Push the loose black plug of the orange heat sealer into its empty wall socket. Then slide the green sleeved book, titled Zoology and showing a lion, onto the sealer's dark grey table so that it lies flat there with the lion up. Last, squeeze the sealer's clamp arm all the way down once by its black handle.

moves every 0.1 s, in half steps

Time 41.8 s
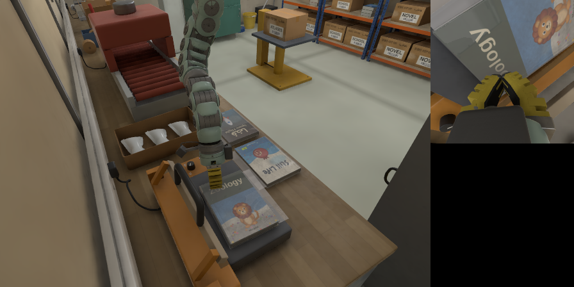C540 R494635366506591460511459409000e480580427

hold
hold
R500476504501496502500
R501450506500490504500
R505416506498486505500
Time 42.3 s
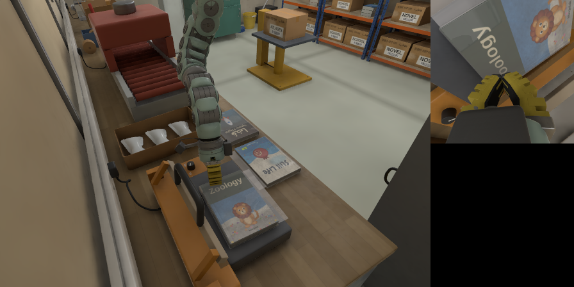C540 R494630367506591460514459410000e479578428

R506400508501484506500
R502390495504480507500
R490392471505476506500
R469404451507474505500
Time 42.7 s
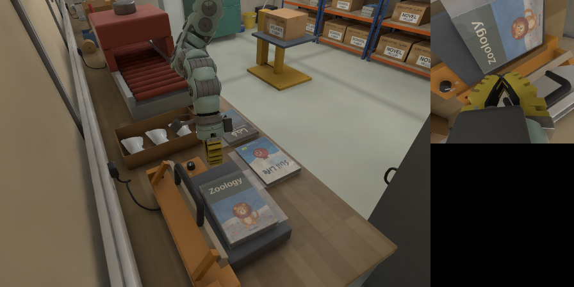C540 R493610366506592462528461412000e475569424

R449418438509476505500e449436414
R431442436510482506500e439432421
R424462441509488505500
R434482457506492504500
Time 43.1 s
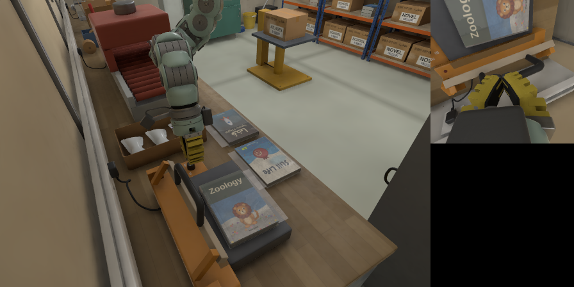C540 R481597354508594468541468414000e465558409

R452490470504494503500
R473498486
hold
R500500500500500500500
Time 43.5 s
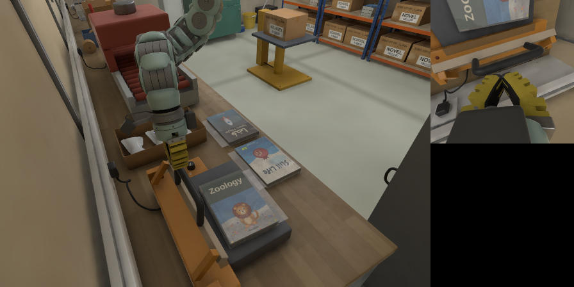C540 R475596350508595470543470415000e463556405

hold
hold
R500514500
R499526498
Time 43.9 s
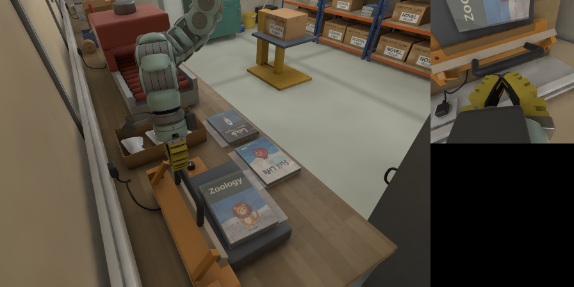C540 R475597350508595470543470415000e463556405

R500532500
R501530502
R515528508
R529534517
